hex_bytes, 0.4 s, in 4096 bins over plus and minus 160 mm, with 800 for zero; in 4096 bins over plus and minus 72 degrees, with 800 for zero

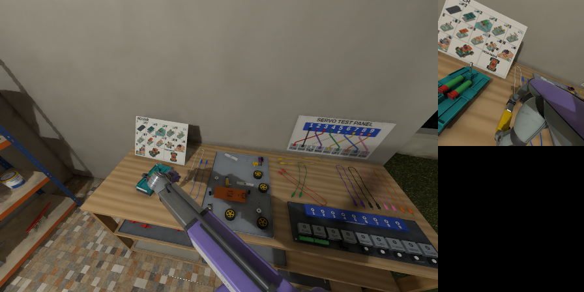R -283 767 573, -23 97 13, 41 -3 91, 35, tips 15 7 122, 16 81 123, 7 33 70, -8 28 64, -17 31 57. Base. Camera 1679, 0 65 76, 100 0 0

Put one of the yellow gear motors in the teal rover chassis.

C3E78AA3C8027FD7F2CAE800800800800800800800800800800800800800800800800800800
